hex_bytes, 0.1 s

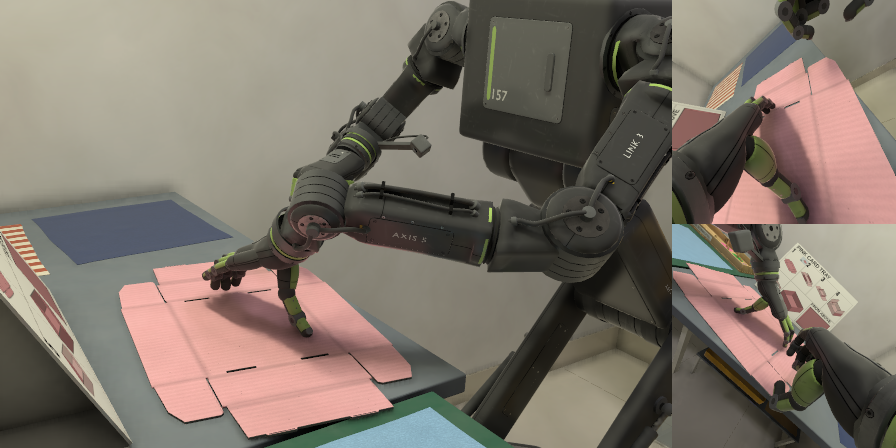R -18 369 1096, -22 94 -25, -63 -33 -70, 27, tips 16 17 107, 16 76 108, 6 44 74, -10 40 66, -21 39 60. L -80 435 948, -6 100 6, 66 8 -74, 96, tips 14 37 106, 21 -130 107, 4 -130 109, -13 -131 104, -31 -125 83. Base. Camera 438, 1 31 95, 100 -3 0

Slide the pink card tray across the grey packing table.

800800800800800800B728008008008008008008008008008008008008008008008377CD8047FF7FE7ED000800800800800800800800800800800800800800800800800800800
